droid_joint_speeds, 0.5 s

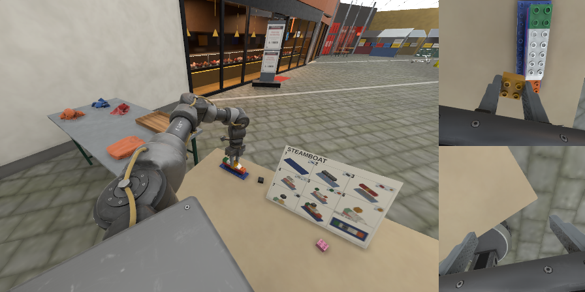R joints 106 52 -121 106 -70 5 142, 486 -398 163, 0 0 -100, 0 -100 0, 110. L joints 97 57 -120 74 -67 11 -157, 521 553 114, 0 -1 -100, 100 8 0, 31. Torso joints 752. Base. Head 56 36. Camera 98 73 694, 45 67 -59, 83 -55 0

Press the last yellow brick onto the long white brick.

[0.00, 0.00, 0.00, 0.01, 0.00, 0.00, 0.00, 0.00, -0.16, -0.17, -0.04, -0.64, 0.05, 0.26, -0.02, 0.80, 0.000, 0.000, 0.000, 0.000, 0.00, 0.00]
